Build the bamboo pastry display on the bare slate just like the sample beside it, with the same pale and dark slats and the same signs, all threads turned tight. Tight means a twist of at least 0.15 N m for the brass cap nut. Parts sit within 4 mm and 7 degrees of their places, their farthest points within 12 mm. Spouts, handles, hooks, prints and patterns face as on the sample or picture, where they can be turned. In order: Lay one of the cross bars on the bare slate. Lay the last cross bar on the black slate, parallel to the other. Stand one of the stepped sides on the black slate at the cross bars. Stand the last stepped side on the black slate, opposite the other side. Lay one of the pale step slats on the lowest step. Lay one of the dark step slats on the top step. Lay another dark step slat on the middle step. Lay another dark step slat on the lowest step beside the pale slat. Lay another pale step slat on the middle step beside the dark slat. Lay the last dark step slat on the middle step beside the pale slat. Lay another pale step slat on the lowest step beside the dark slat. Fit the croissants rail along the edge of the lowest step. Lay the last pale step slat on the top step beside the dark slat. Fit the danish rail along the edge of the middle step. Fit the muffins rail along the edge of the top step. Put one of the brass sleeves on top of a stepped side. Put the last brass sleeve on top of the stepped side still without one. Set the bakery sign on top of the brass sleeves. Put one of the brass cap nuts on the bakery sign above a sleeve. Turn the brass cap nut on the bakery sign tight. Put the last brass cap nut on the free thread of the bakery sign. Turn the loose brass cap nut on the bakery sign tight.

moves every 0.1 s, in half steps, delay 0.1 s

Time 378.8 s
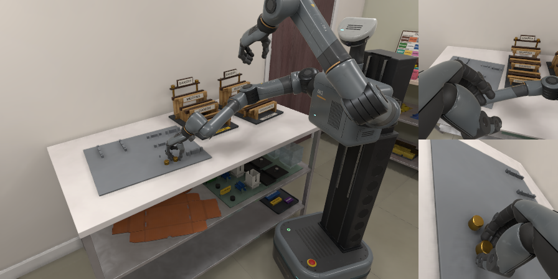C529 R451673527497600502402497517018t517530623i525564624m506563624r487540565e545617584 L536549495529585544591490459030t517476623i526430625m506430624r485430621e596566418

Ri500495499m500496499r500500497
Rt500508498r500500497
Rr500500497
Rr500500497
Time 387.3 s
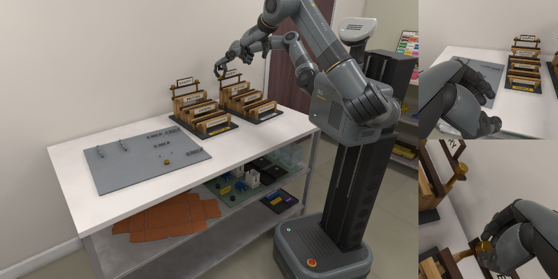C529 R513626702505599513409499541016t516532623i525564624m506564624r487540564e606563636 L536549495529585544591490459030t517476623i526430625m506430624r485430621e596566418

R494502501500596502500t502516495i499489497
R496500501502602502500t502514495i499491497m500492497r500500497
R497500504502602500500t502511497i499493498m500494498
R499500504500572500500t501505499i500497499m500497499r500500499
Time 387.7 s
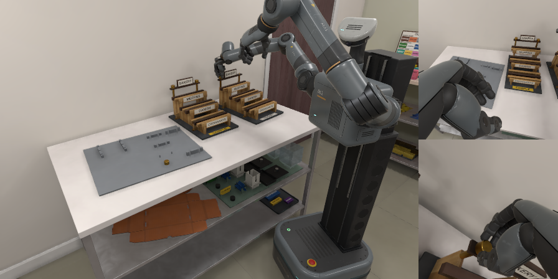C529 R513625702513599508460498592016t516532623i525564625m506564624r487540560e599567636 L536549495529585544591490459030t517476623i526430625m506430624r485430621e596566418

Rt500501500i500501500m500501500r500500502
R502500498500472500500t501500500i500502500
R503500496500424500500t500499500i500502500m500502500
R507500495498402500500t500499500i500503500m500502500
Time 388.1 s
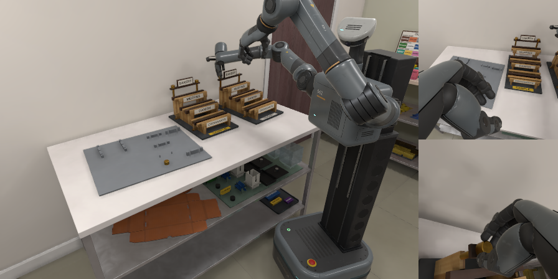C529 R512625702515599506481497598019t516530623i525565624m506565624r487540561e594573638 L536549495529585544591490459030t517476623i526430625m506430624r485430621e596566418

R507500497498400500500t500498499i500503500m500503499
R504500499500408500500i500502500m500503500
R504500501500418502500m500502500
R505498503500426502500t500498500m500500501r500500501
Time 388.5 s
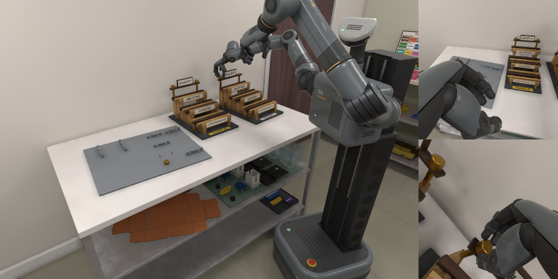C529 R513626702509599513422498563024t516528623i525568625m506568624r487540561e604561634 L536549495529585544591490459030t517476623i526430625m506430624r485430621e596566418

R504498501500426500500t500498501r500500503
R504500501500424498500t500498501r500500504
R502500500500432500500t500502501i500496500m500496500r500500504
R498500498500462500500t500504500i500495500m500494500
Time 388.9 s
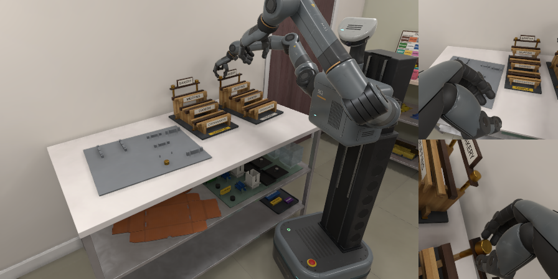C529 R513625702499599514401498511026t516526623i526569625m506568625r487540564e605567638 L536549495529585544591490459030t517476623i526430625m506430624r485430621e596566418

R498500498500498500500t500505500
R502500500500536498500t501504499i500498499m500498499
R502498500500564498500t501511497i500496498m500496497r500500498
R498498498500574500500t502516495i499493498m500493496r500500497
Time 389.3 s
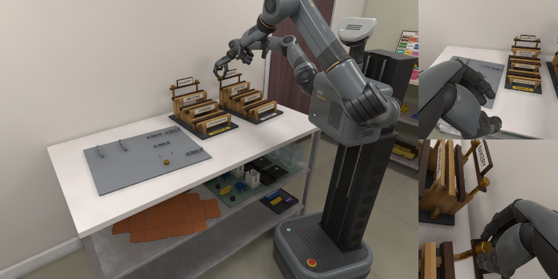C529 R513626702499599514400498506019t516529624i525565625m506564625r487540566e604568638 L536549495529585544591490459030t517476623i526430625m506430624r485430621e596566418

R495500497500574502500t502517494i499492498m500490496
R493500496502574502500t502519493i499490497m500489495r500500497
R495500497502580500500r500500497
R494500499500590500500t502519494i499490497m500488496
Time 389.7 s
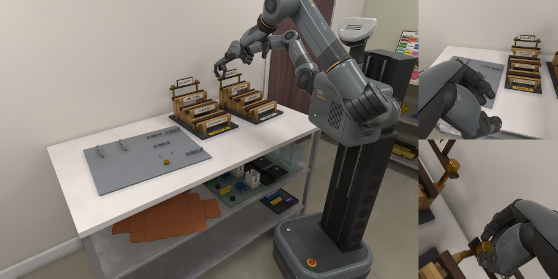C529 R513626702507599513419499558016t517532622i525564624m506564624r487540563e604561634 L536549495529585544591490459030t517476623i526430625m506430624r485430621e596566418

R496498501502598500500t502518494r500500497
R495498503502602500500t502517495i499491498m500489496
R500498502502578500500t501508498i500496499m500495498r500500499
R502500500500538500500t500501500i500501500m500500499r500500502
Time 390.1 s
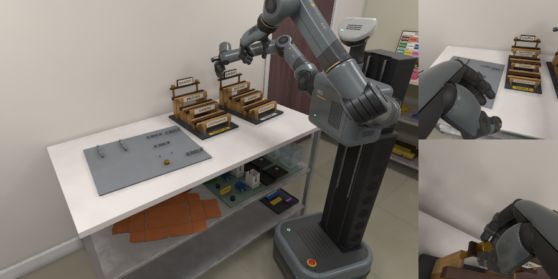C529 R512626702515599506475498597016t516532623i525563624m506564625r487540560e595571637 L536549495529585544591490459030t517476623i526430625m506430624r485430621e596566418

R502498498500484500500t500500499i500502500m500501500r500500502
R503500496500432500500t500499500i500502500m500502500e547418479
R505500495500404500500t500499500i500503500m500503500
R507500497498398500500t500499500i500501500
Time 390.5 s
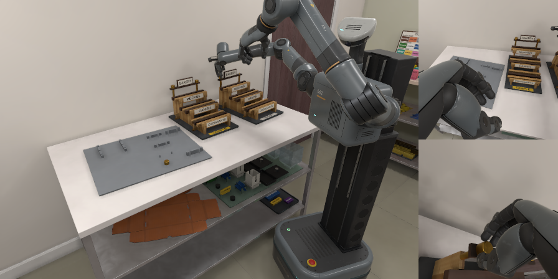C529 R512626702515599508469497595020t516529623i525565624m506566625r487540561e596569637 L536549495529585544591490459030t517476623i526430625m506430624r485430621e596566418

R506500499498406502500
R504498501500416502500t500499500
R504498503500424502500t500499500r500500501
R504498501500426500500
